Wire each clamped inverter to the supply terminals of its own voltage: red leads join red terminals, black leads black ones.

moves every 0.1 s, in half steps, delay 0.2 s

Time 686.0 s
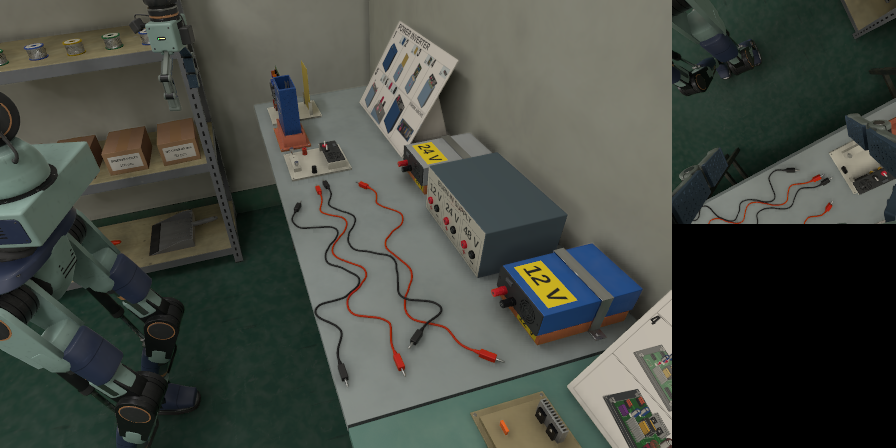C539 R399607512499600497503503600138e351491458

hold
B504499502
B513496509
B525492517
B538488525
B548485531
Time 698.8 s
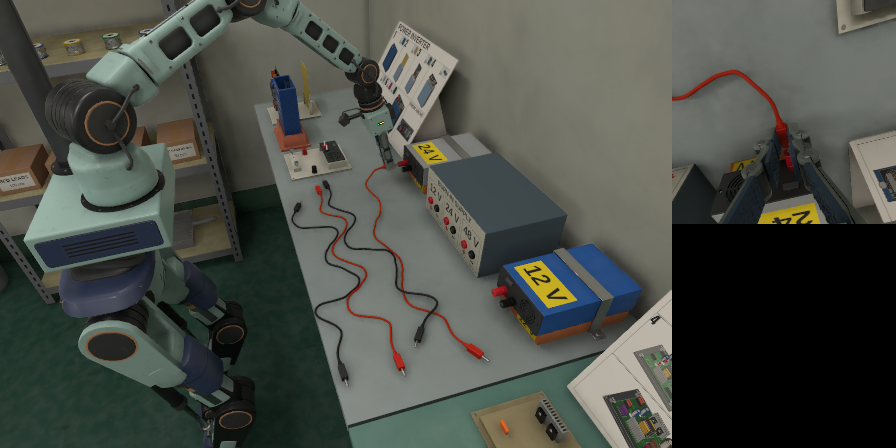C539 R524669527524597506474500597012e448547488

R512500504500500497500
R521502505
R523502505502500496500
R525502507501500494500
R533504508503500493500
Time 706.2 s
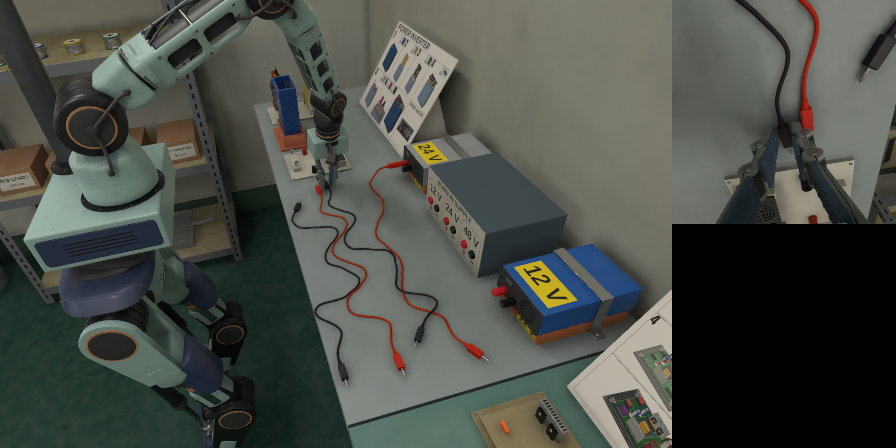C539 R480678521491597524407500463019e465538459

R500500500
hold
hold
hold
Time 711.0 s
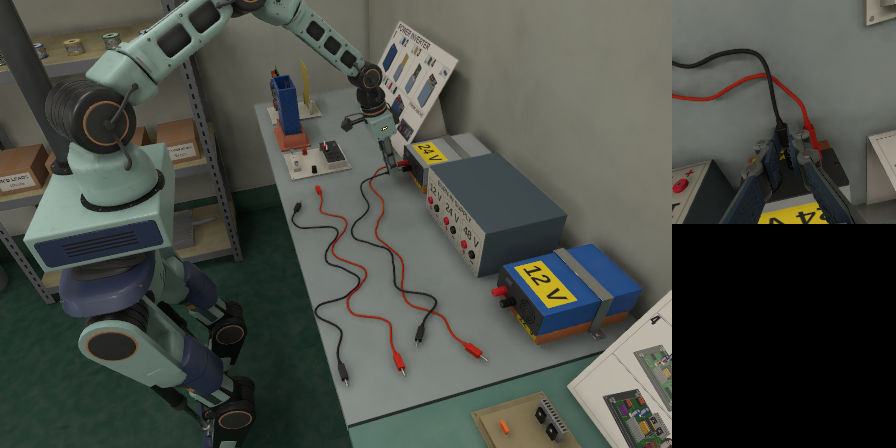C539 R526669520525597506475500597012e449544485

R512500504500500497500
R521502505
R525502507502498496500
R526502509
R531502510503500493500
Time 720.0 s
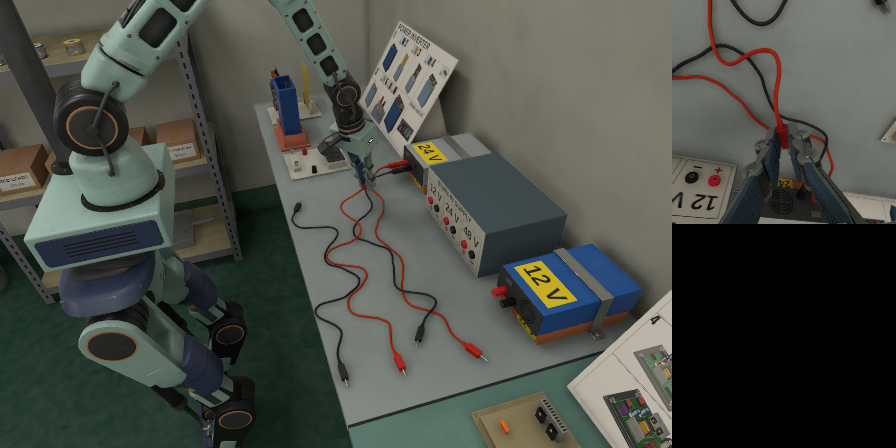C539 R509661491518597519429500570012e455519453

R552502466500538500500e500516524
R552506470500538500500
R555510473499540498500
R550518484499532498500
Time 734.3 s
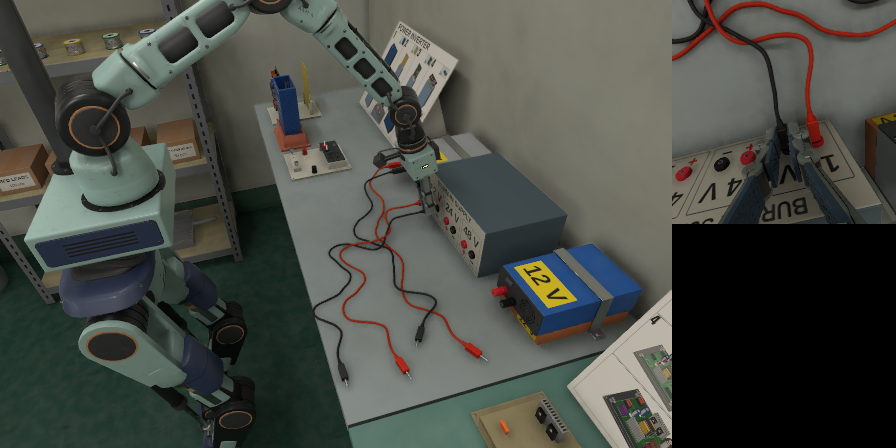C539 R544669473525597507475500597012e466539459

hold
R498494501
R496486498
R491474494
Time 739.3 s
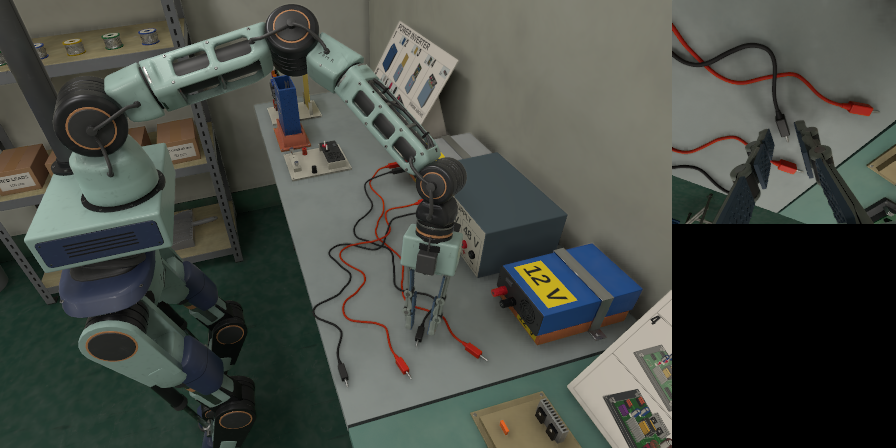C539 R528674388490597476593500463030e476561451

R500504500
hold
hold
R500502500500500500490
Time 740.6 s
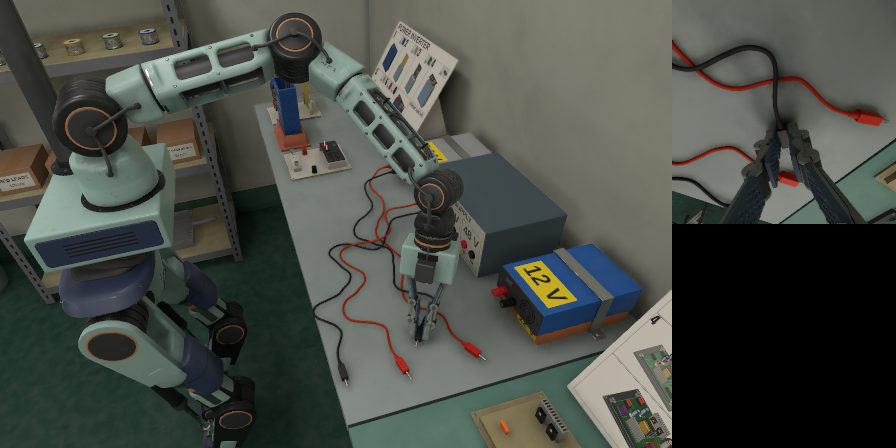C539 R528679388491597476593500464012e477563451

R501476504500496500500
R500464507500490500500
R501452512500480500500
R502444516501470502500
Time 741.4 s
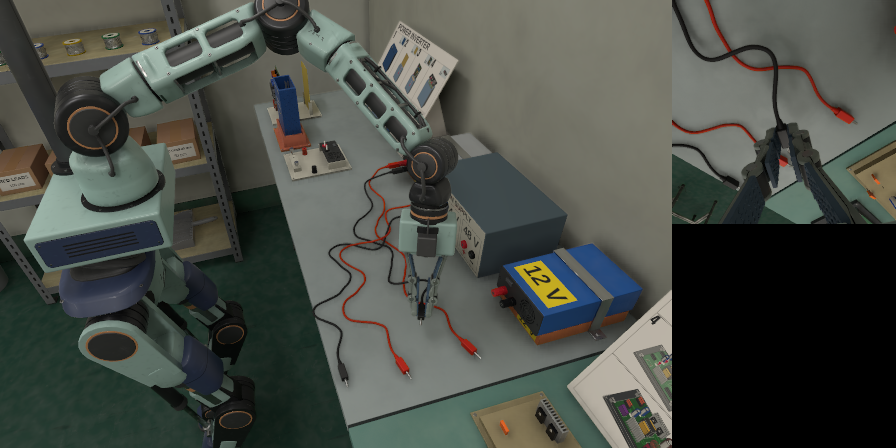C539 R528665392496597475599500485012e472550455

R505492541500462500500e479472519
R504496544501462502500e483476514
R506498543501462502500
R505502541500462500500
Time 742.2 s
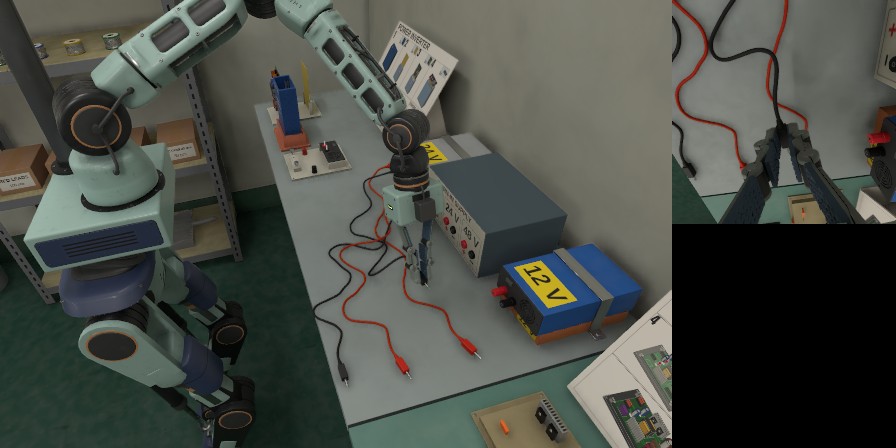C539 R530661409511597476590500543012e464537461

R505500541501462502500
R506500543501462502500
R505502541500462500500
R505500541500462500500
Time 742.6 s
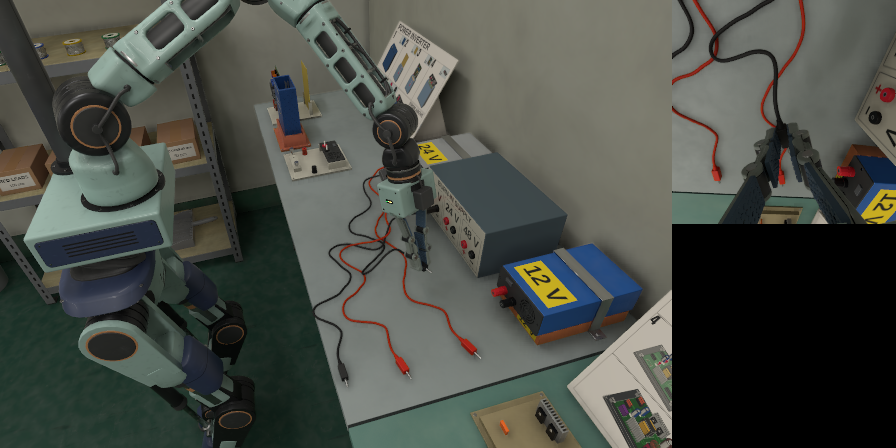C539 R531661419517597481574500567012e462532459

R505500541500462500500
R506500540502462499500
R506502540503462500500
R506500540501462502500
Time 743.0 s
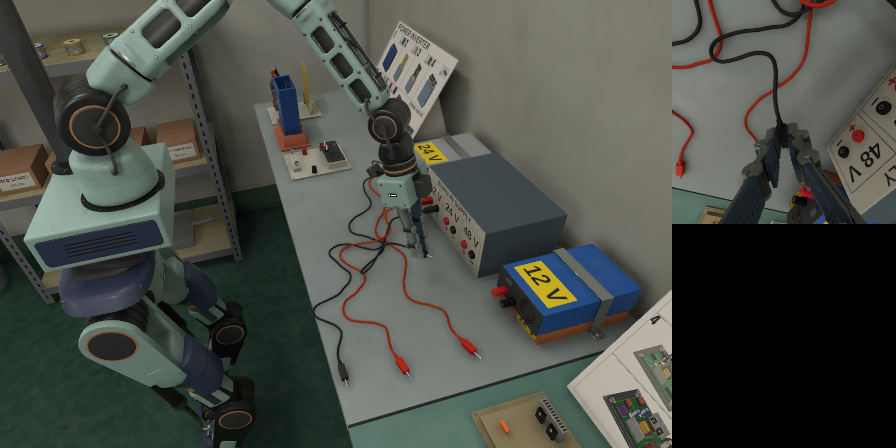C539 R532661428522597486551500586012e461528456

R506500543500460500500
R505500541500462500500
R507502541502462499500
R511504539502462499500
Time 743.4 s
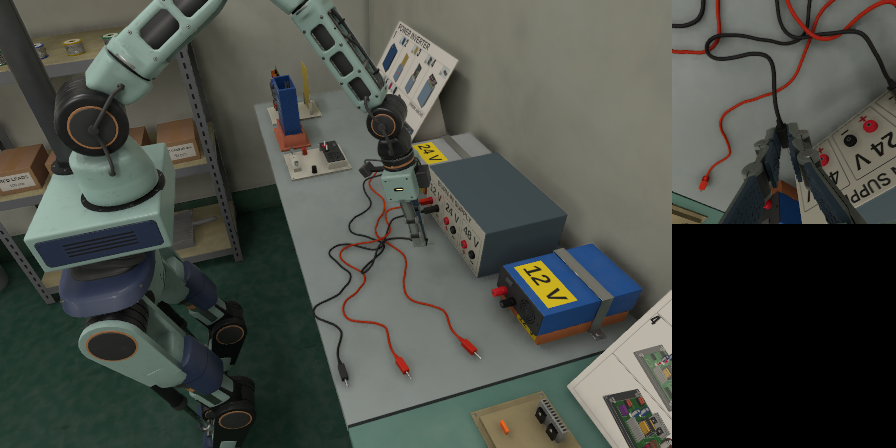C539 R533661437525597494524500597012e461525452

R514508537500460500500
R517514534501462502500
R521518529501468502500
R525522521502474499500
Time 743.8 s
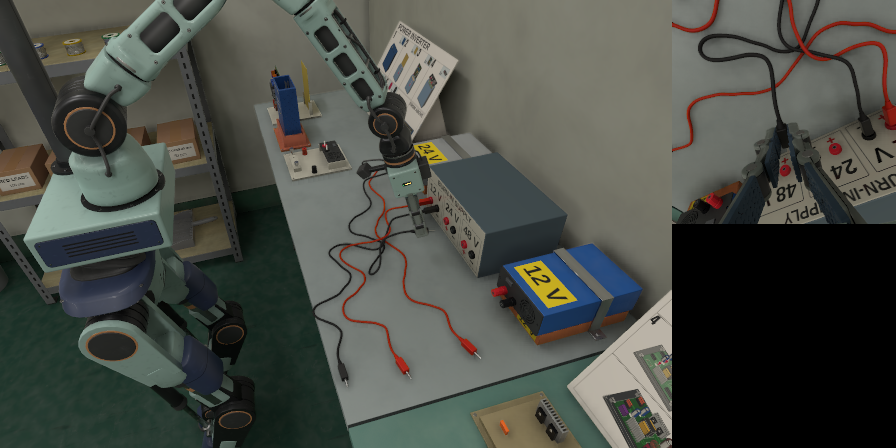C539 R535662445526597501494500600012e463525447

R521518512502484499500
R510510503
R501502502500498500500
hold
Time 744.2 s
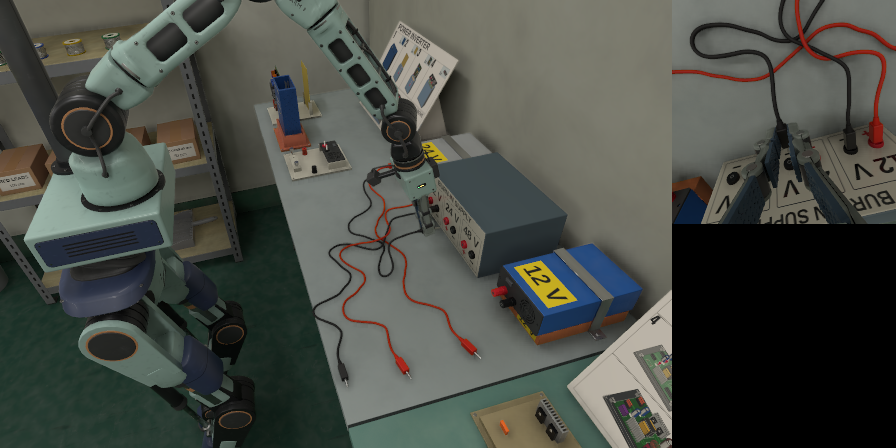C539 R540666450525597507475500597012e467530443

hold
hold
R510504497500500497500
R522510497501500494500
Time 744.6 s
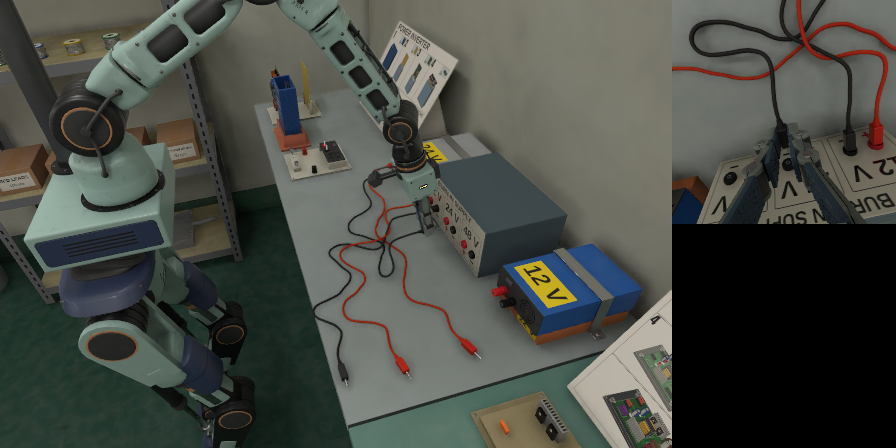C539 R540667450525597507474500597012e467531443

R524512495501500494500
R523510498
R520504501500498497500
R513502501
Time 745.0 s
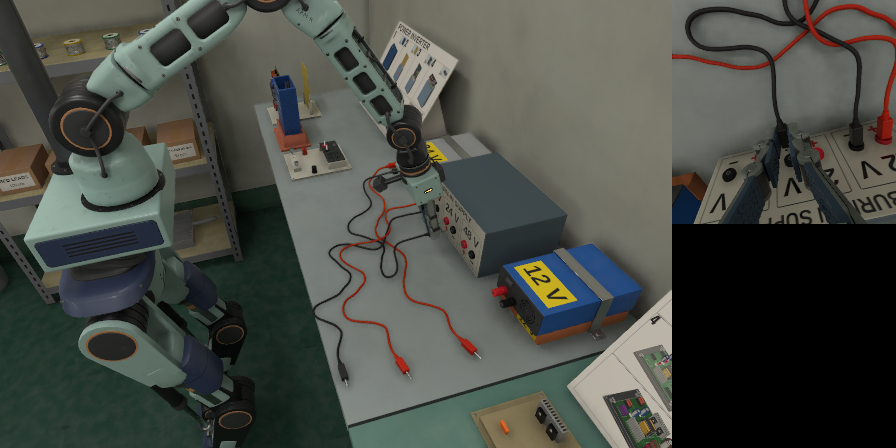C539 R544668450528596507474500597012e469533442

R511500502
R510500503
R507500503
hold
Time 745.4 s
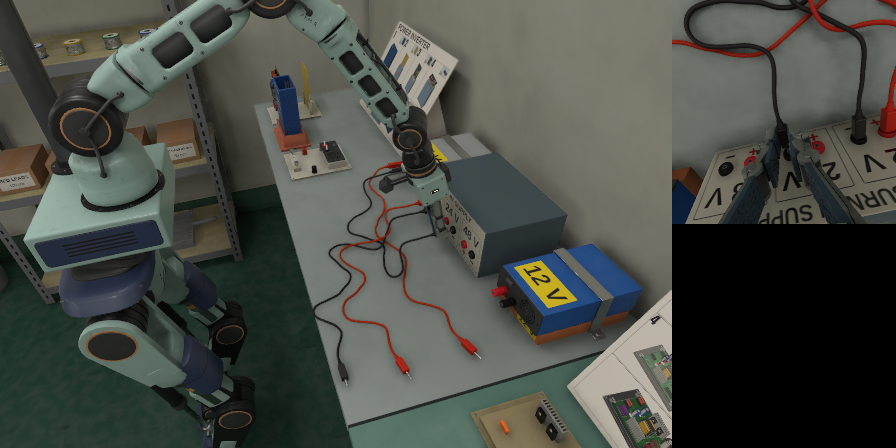C539 R547669450528596508473500596012e470535441

hold
R512500504500500497500
R521500505
R525502507502500496500
R527502508501500494500
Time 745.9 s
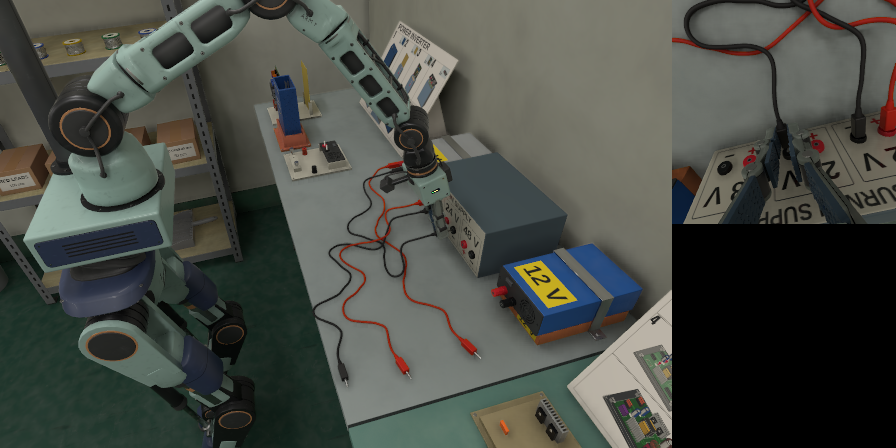C539 R548669450528596508473500596012e470536442

R533502508500500493500
R533502508501500492500
R536504509502500489500
R533504508502500489500
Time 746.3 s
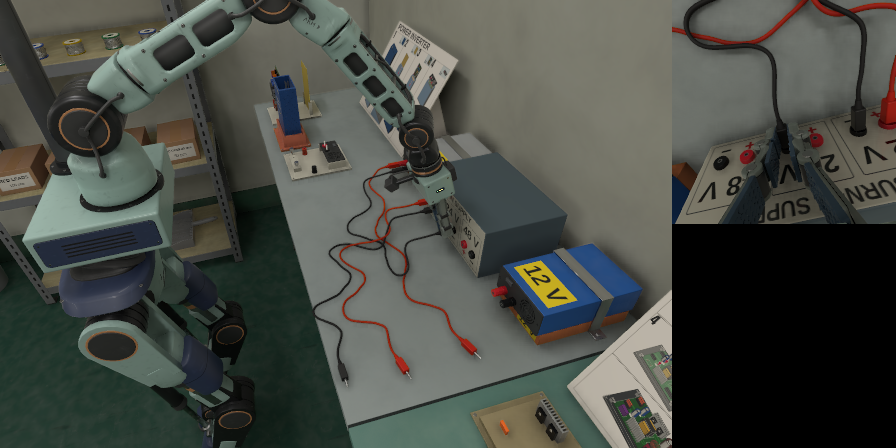C539 R550669451529595508473500596012e471538442

R526502506501500492500
R515502504500500497500
R506500501498500501500
R497498500500500503500
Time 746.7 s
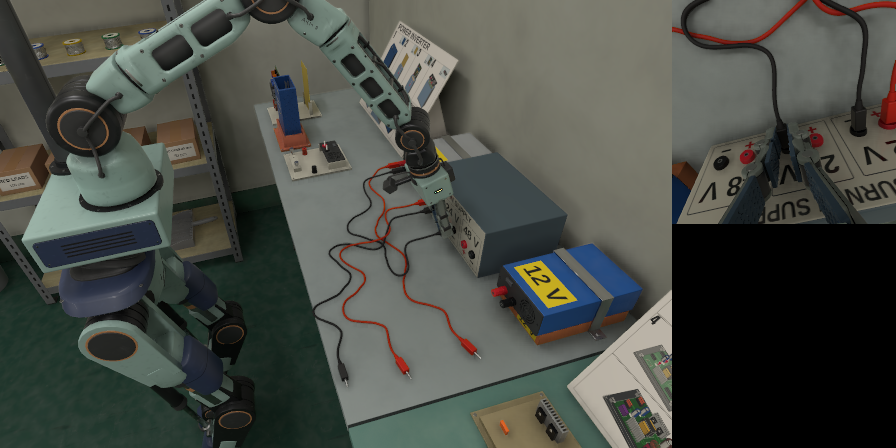C539 R550669451530595508474500596012e471537441

R496498498500500503500
hold
hold
R497500500498500501510
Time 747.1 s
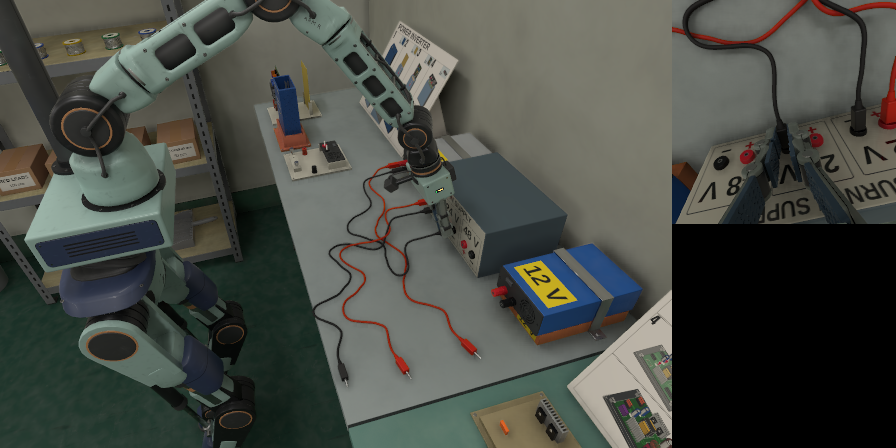C539 R550669451529595508474500596012e471537442

hold
R500500500
hold
R497494500
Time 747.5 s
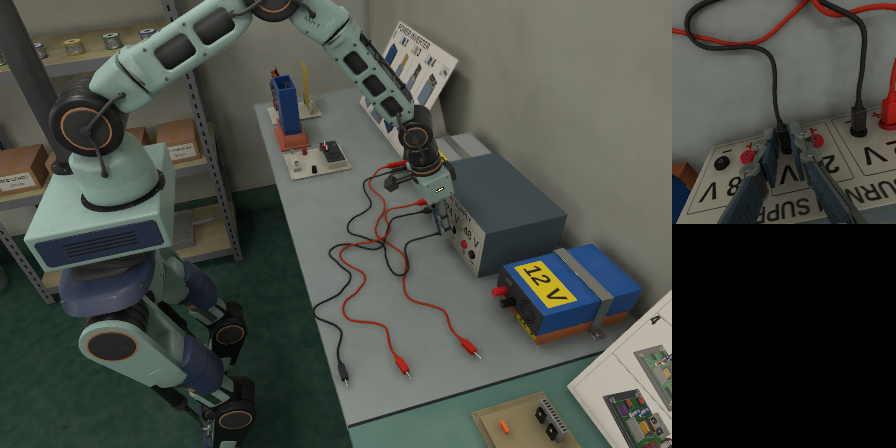C539 R550669451528596507474501596021e471537443

R494486499
R490472497
R487464489501502502500
R488462469501510502500
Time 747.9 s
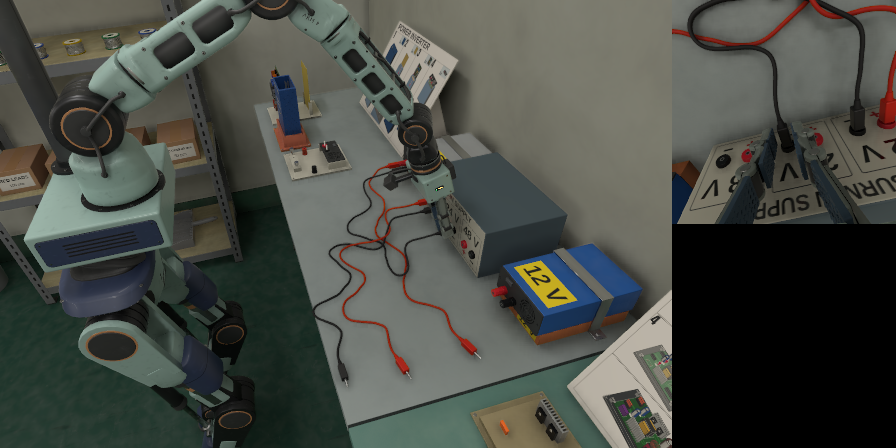C539 R549667451528596507474501596022e470536443

R490470448500520500500e483474497
R496484439500530500500
R501494436500536500500
R501500433500538503500
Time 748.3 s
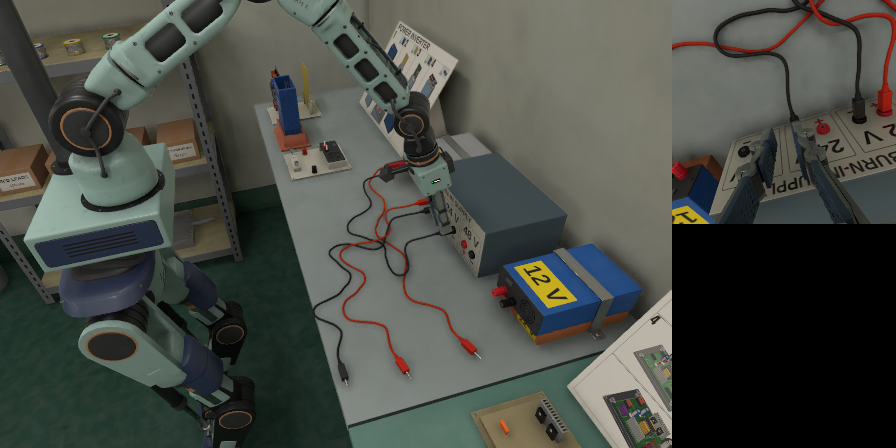C539 R547660444529596505481500598022e467529441

R501500433500538503500
R501500433500538500500
R501500433500538500500
R503500434498538501500
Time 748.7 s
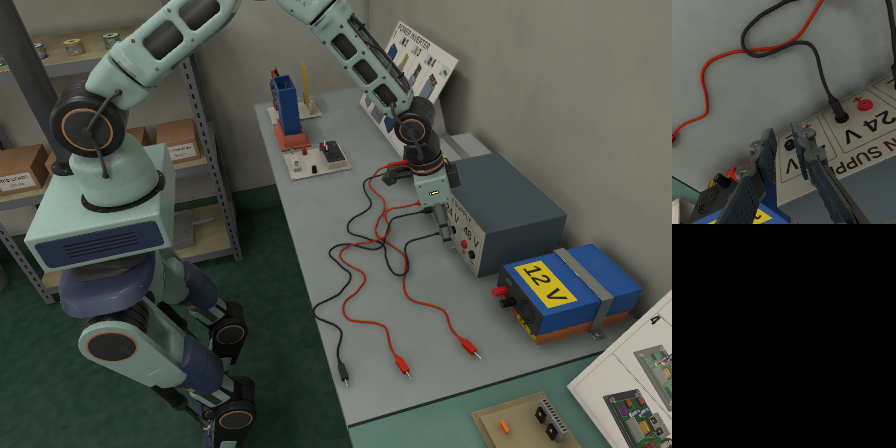C539 R547659430528596498509500600022e467530442

R504500433498540501500
R503500434500538500500
R501500433500538500500
R503500432500538500500
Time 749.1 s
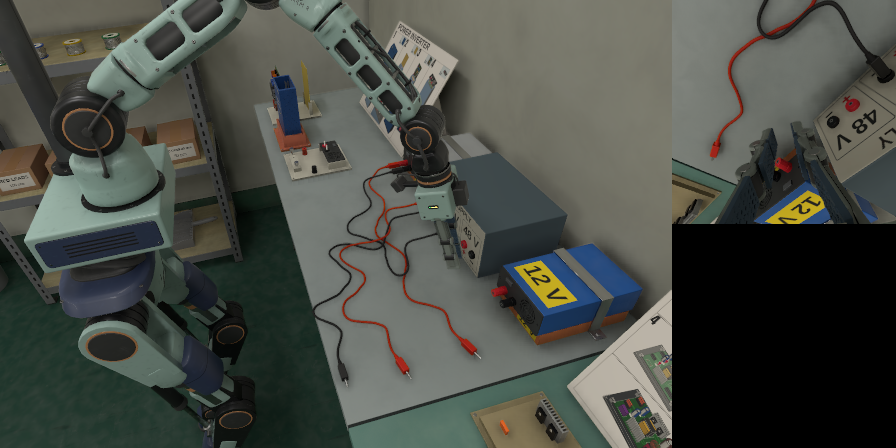C539 R548659415526596490538500592022e468533442

R504500436501538502500
R503502432500538503500
R503506432498538501500
R501512433500536500500
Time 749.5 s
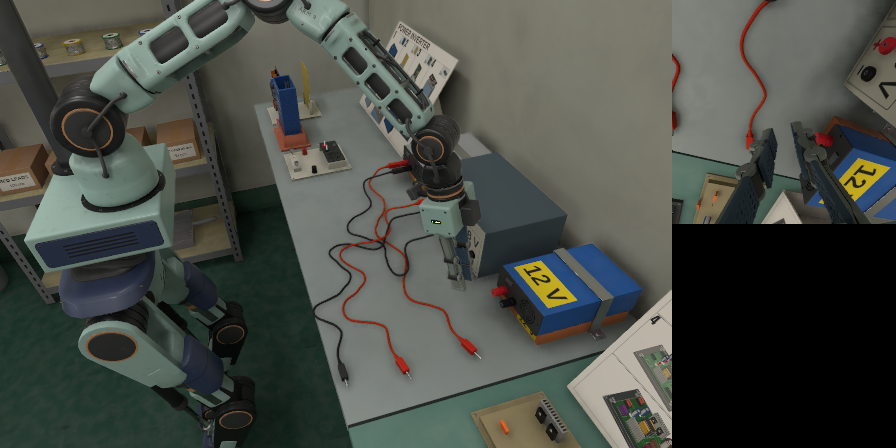C539 R549659400521596484563500578022e471538441

R500516434500534500500
R500518441500524500500
R500516451500514500500
R498510470
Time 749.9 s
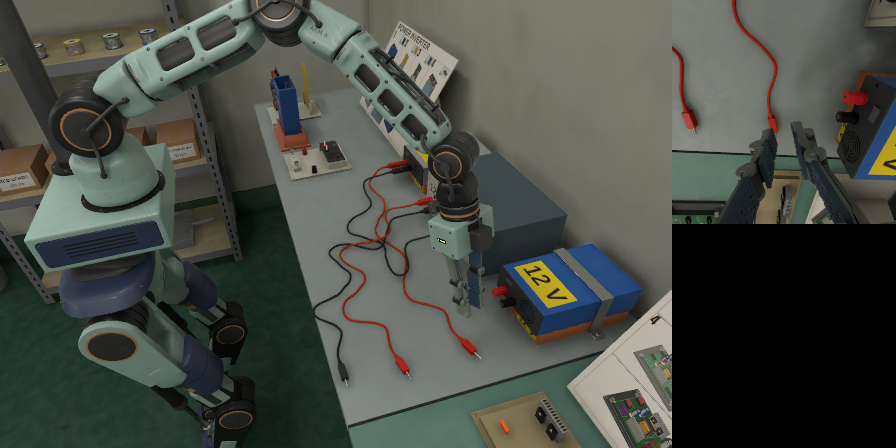C539 R549661386514597479582500557022e475546437

hold
R501500502499500498500
hold
R500504500500500500508
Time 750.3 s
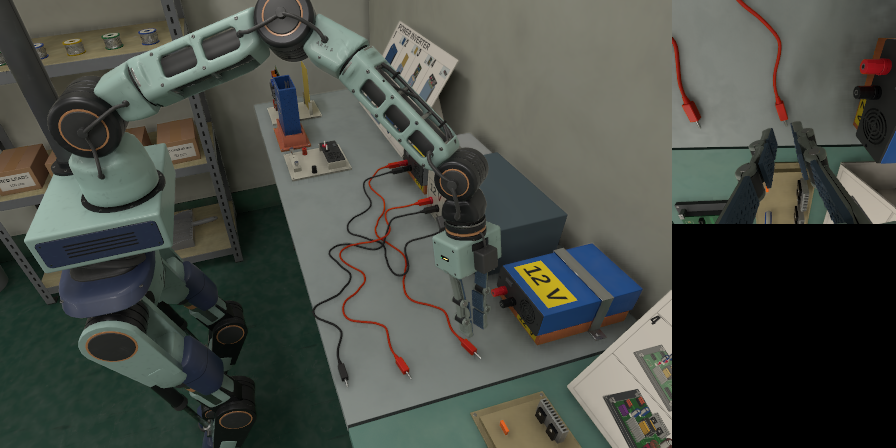C539 R549664379513597478585500552022e477549433

R498520501
R498540504500498500500e508526504
R500554503
R500558503
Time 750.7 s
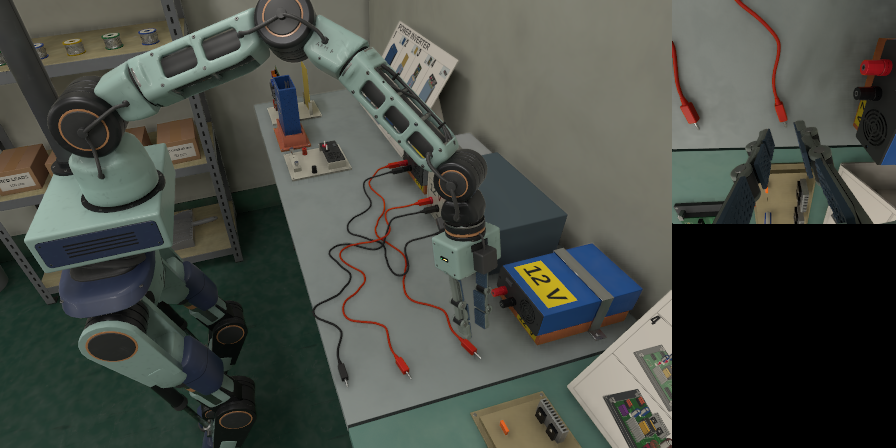C539 R549665379513597478586500552030e477550433

R500546500
R498530501
R500512500
hold
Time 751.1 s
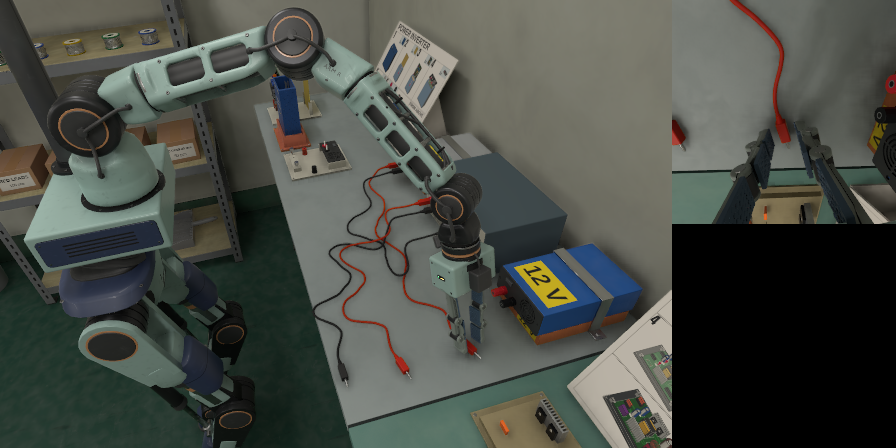C539 R549677380513597478585500552030e479557433

hold
R500502500500500500470
hold
hold
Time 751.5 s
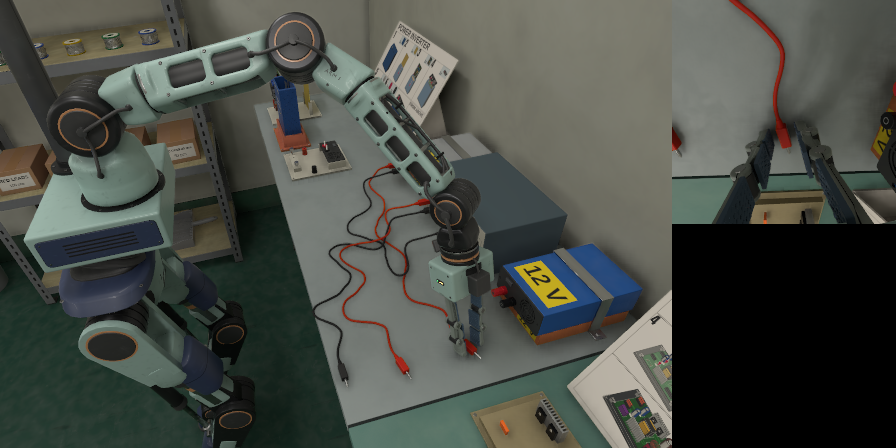C539 R549678380514597478585500553030e480558433

R500500500
hold
hold
R500496500
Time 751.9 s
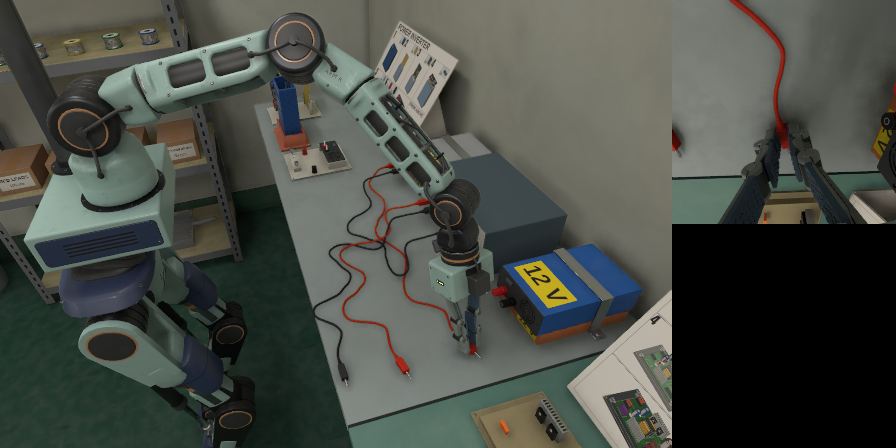C539 R549678380514597478585500552012e480558433

R500488503
R499476506500496500500
R497462507500492500500
R495448513500484500500
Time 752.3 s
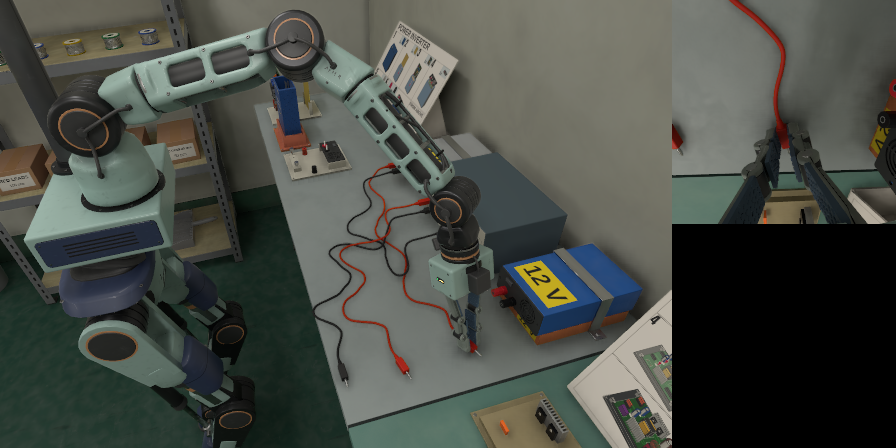C539 R549677380514597478585500553012e480558433

R494432526500472500500
R490434549501464502500
R485456572501462502500
R484484588500462500500
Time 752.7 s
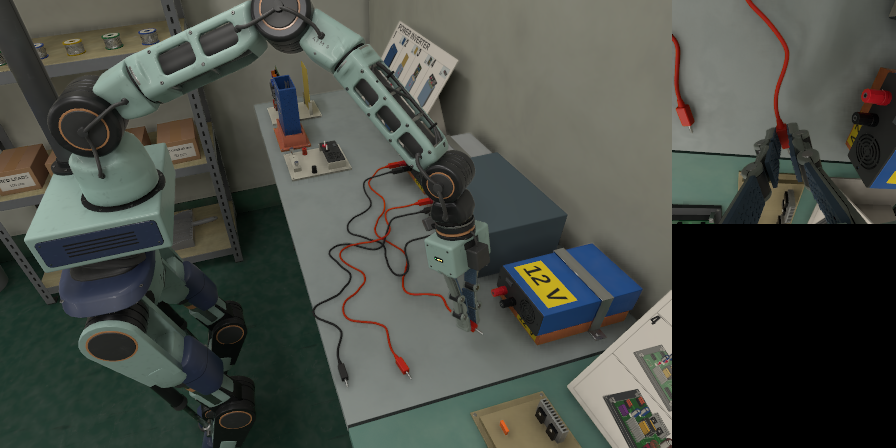C539 R548664385518596480575500566012e476546434

R483496593498462501500
R482500592500462503500
R482502592501462502500
R480502593503462500500
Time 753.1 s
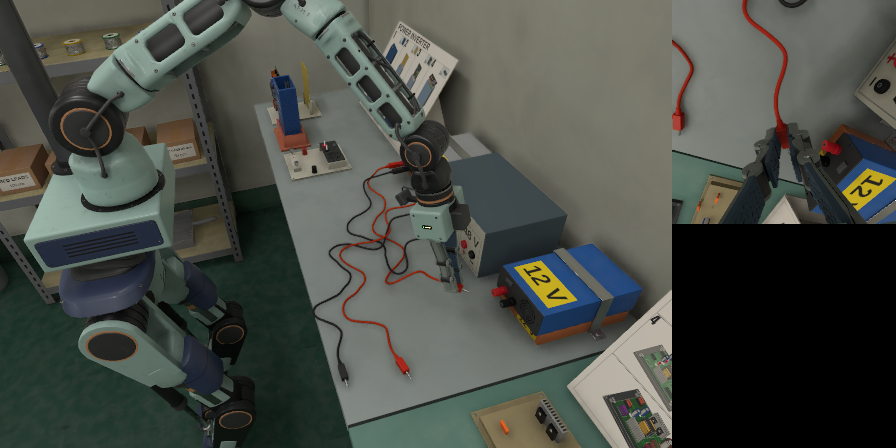C539 R544660404522596486553500585012e470534439

R482502592501462502500
R483502593501462502500
R483502593501462502500
R483500593502462499500
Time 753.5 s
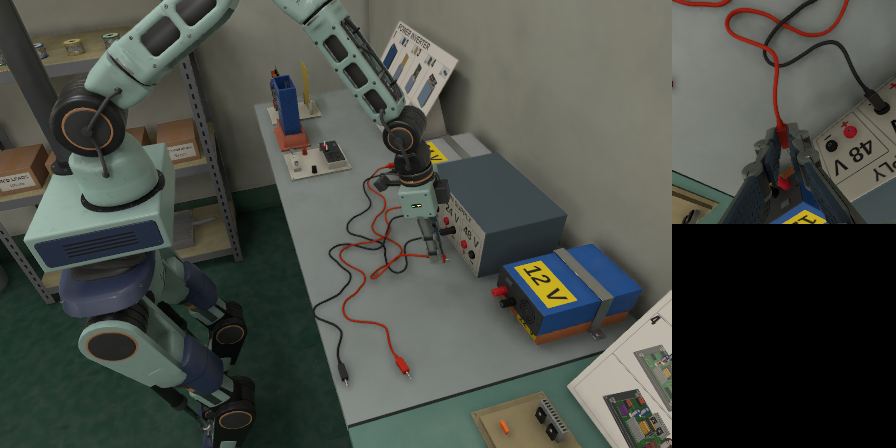C539 R539661424525597493526500597012e466528442

R483500593502462499500e486490522
R484504592500462500500e492498523
R492510592500462500500
R504518575500466500500
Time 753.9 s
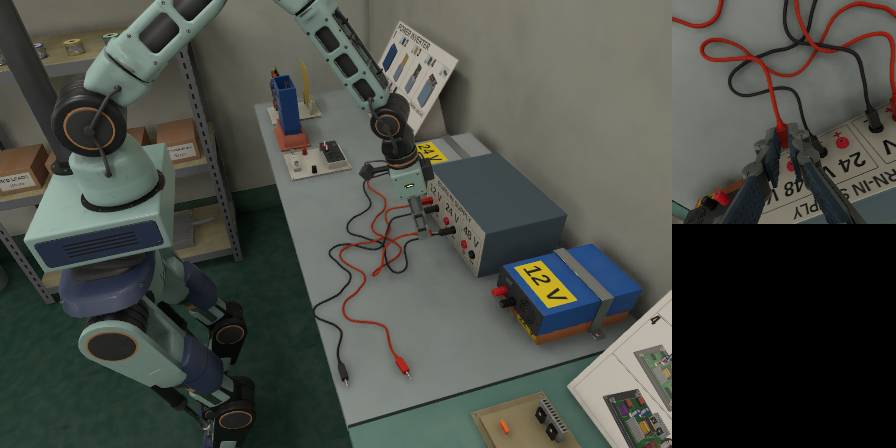C539 R535661444526597501497500600012e462525446

R520528549501476502500
R521526527503486500500
R511512509
hold
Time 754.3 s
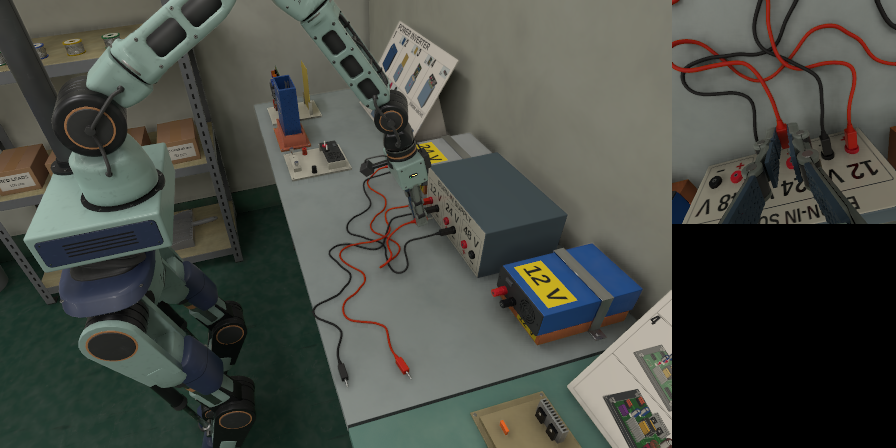C539 R537666459525597506475500597012e464529450

hold
hold
hold
R510506497498500501500
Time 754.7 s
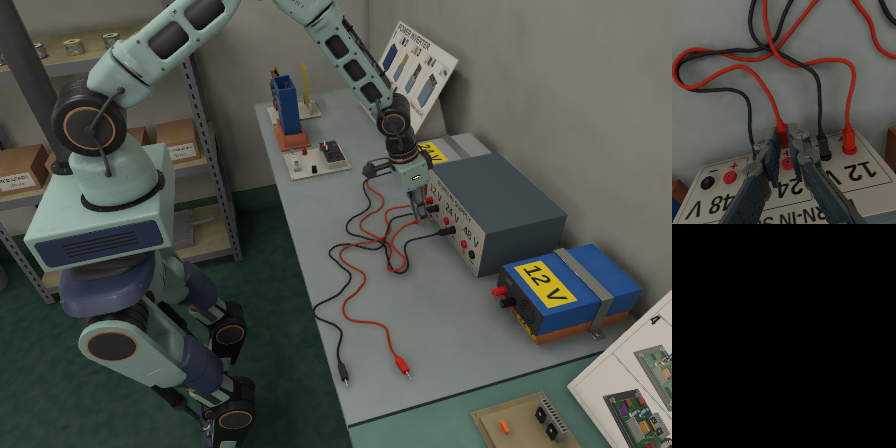C539 R538666459525597507474499597012e465530449

R522512497
R525514497
R523510498
R517504500
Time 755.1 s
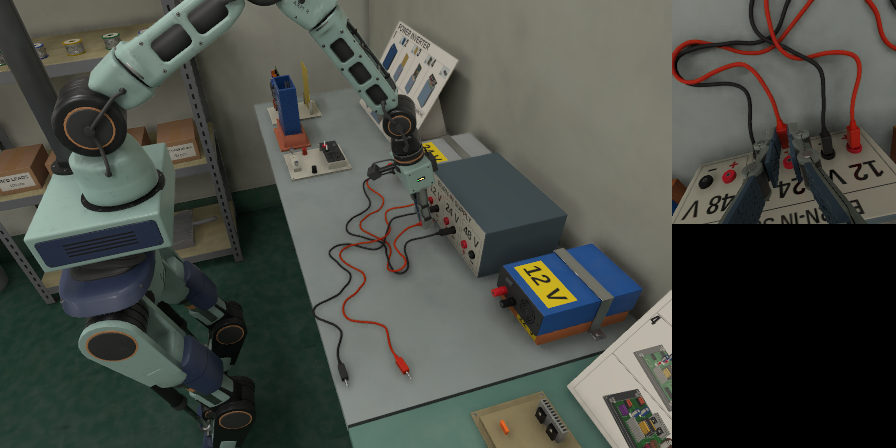C539 R541668459524597507474500597012e466533449

R514502502500500497500
R512500504
R510500503
R508500501
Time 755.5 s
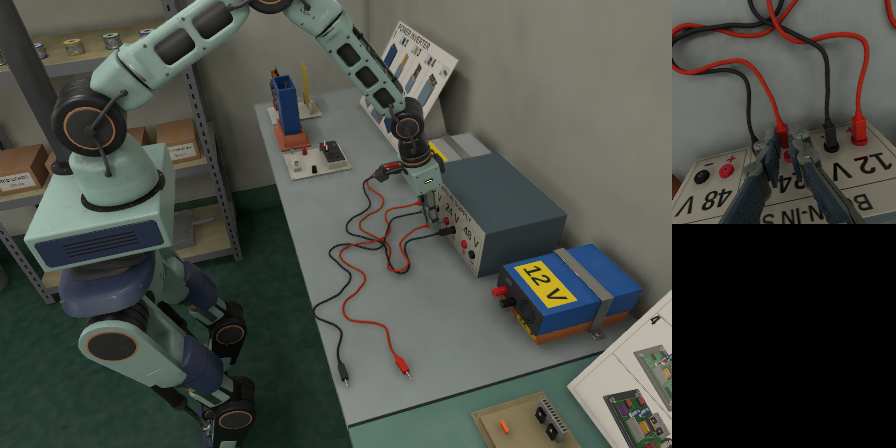C539 R544669459525597507474500597012e468536449

hold
hold
R512500504
R521502505500500497500
R526502506
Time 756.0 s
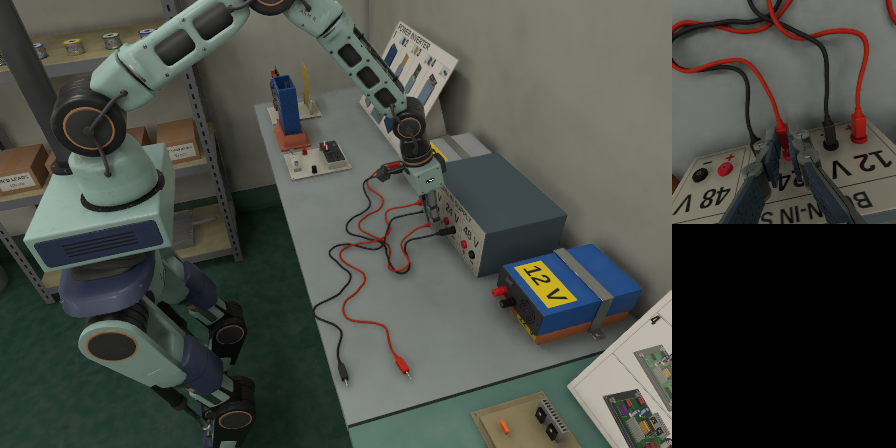C539 R545669459525597507474500596012e469537449

R526502506501500494500
R533504508
R533504508501500492500
R536504509502500489500
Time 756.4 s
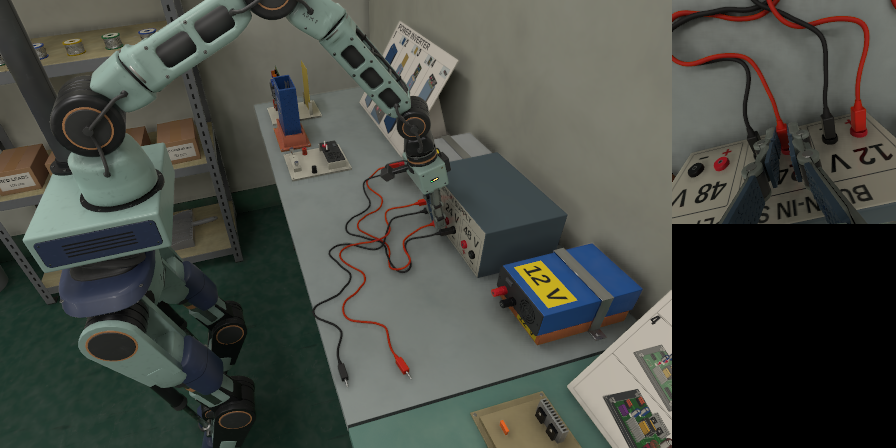C539 R548669460526596507474500596012e469538450

R535504507502500489500
R526504506501500492500
R517502503501500494500
R506500501500500500500
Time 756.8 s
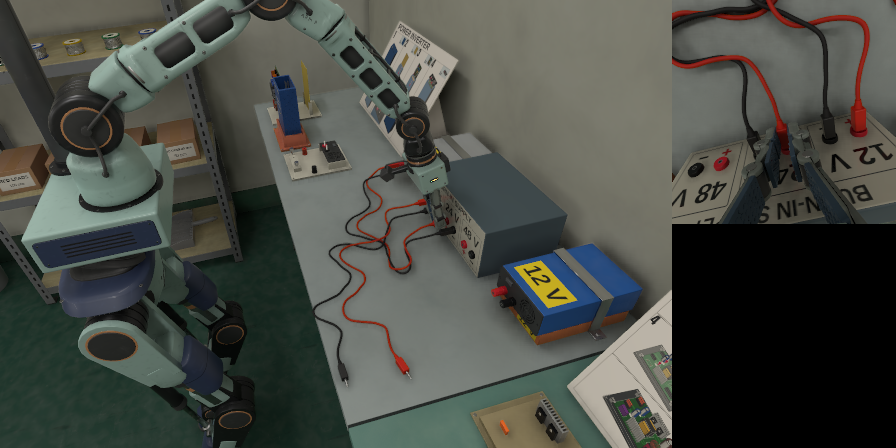C539 R548669460526596507474500597012e469539450

R499500498500500503500
R497500500
hold
R497500500498500501500
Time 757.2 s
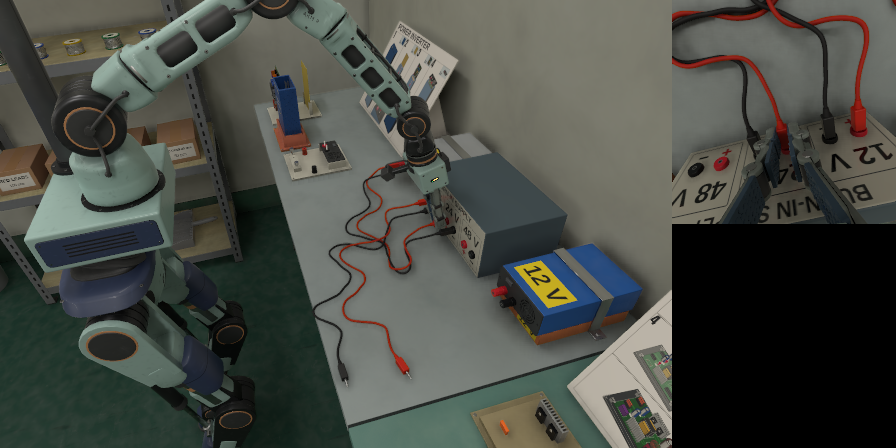C539 R548669460525596507474500597012e469538450

hold
hold
R497500500501500502510
R499500498
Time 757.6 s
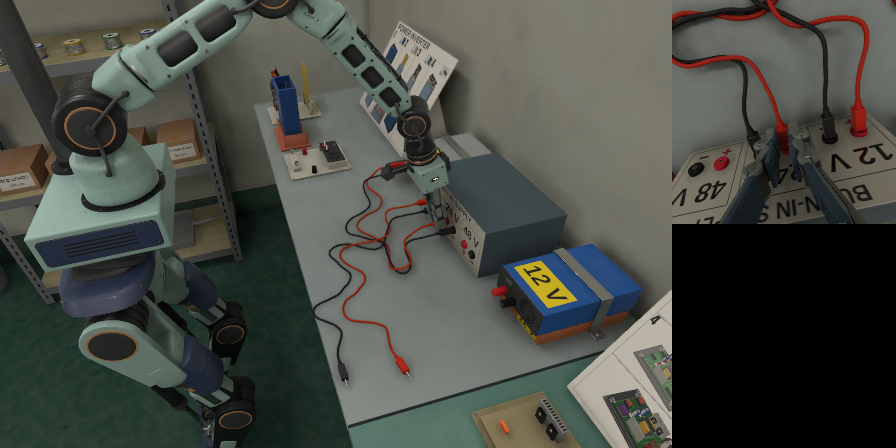C539 R548669460525597506474501597012e469538450

hold
R501500502
R498494501
R496486498
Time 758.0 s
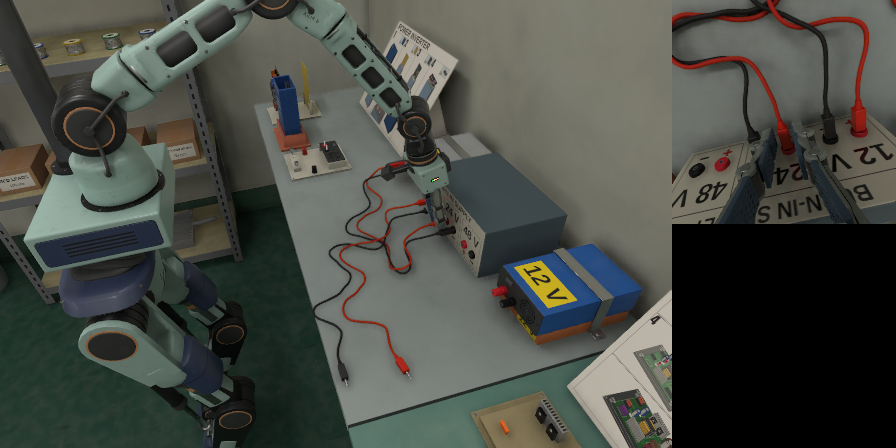C539 R548669460525597507474500597022e469538450

R491474494
R485464489500502500500
R477462467500510500500
R472468446500518500500
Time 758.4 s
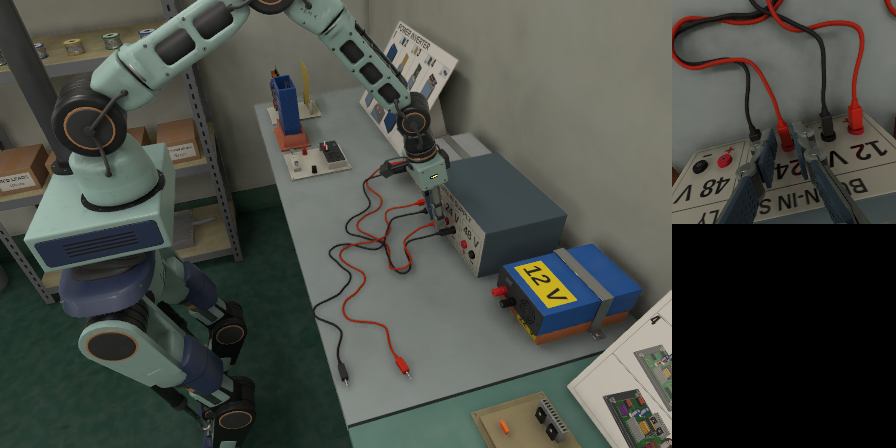C539 R547666459525597507474500597022e468535449

R473482431500526500500
R475494427498534501500
R476500424498538501500
R474502422500538500500
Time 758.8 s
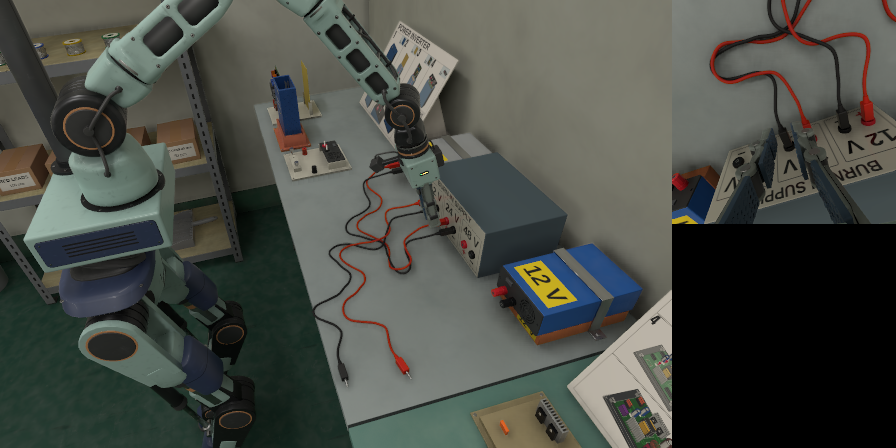C539 R541659449526597504486500599022e464527446

R476500424500538500500
R476500424500540500500
R474500425498538501500
R476500424498538501500
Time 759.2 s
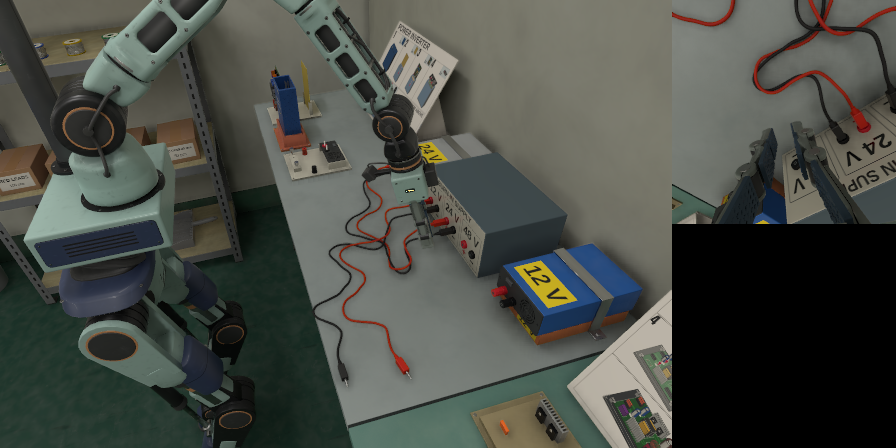C539 R536659432526596496515500599022e462524444

R476500424500538500500e503504500
R476500421500538500500e503504498
R476500424498538501500
R476500424498540501500
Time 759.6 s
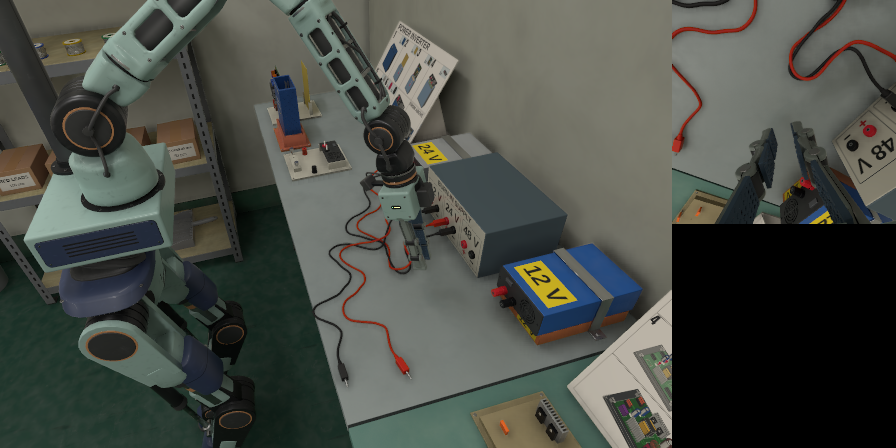C539 R531659415524597489543500590022e462523443

R477500426500538500500
R476500421500538500500
R475502420500540500500
R477504423498538501500
